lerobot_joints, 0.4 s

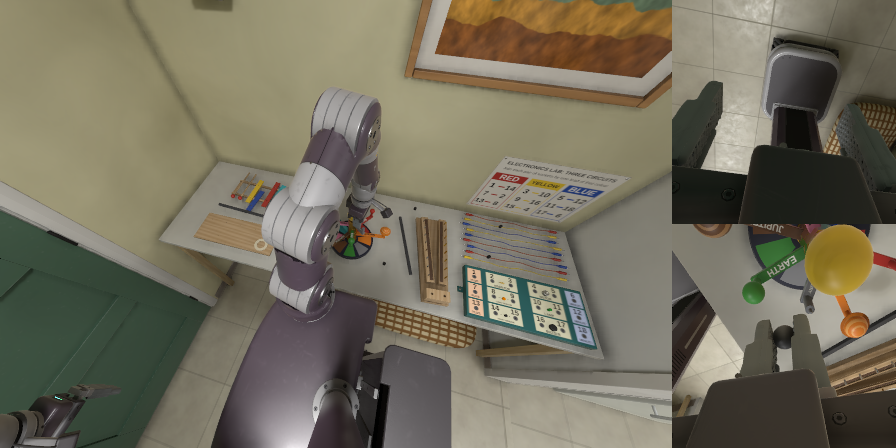R joints 102 13 36 108 1 22 -91, -4 -500 256, 0 -1 -100, -21 -98 1, 16. L joints -5 23 13 110 0 35 5, 426 159 311, 0 0 -100, 0 -100 0, 94. Torso joints 841. Base. Head -75 58. Camera -36 -68 923, 13 -51 -85, -97 -26 0
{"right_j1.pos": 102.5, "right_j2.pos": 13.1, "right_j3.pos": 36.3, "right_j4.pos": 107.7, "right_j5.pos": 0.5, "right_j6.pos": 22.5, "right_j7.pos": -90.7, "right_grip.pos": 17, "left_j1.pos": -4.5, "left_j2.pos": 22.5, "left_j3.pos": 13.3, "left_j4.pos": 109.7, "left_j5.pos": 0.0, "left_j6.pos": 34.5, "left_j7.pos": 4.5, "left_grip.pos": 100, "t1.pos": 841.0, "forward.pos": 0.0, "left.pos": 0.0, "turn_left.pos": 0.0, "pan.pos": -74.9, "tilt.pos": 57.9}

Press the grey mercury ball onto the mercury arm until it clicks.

{"right_j1.pos": 102.5, "right_j2.pos": 13.1, "right_j3.pos": 36.3, "right_j4.pos": 107.7, "right_j5.pos": 0.5, "right_j6.pos": 22.5, "right_j7.pos": -90.7, "right_grip.pos": 0, "left_j1.pos": -4.5, "left_j2.pos": 22.6, "left_j3.pos": 13.3, "left_j4.pos": 109.6, "left_j5.pos": 0.0, "left_j6.pos": 34.6, "left_j7.pos": 4.5, "left_grip.pos": 100, "t1.pos": 841.1, "forward.pos": -0.3, "left.pos": 0.0, "turn_left.pos": 0.0, "pan.pos": -74.9, "tilt.pos": 57.9}
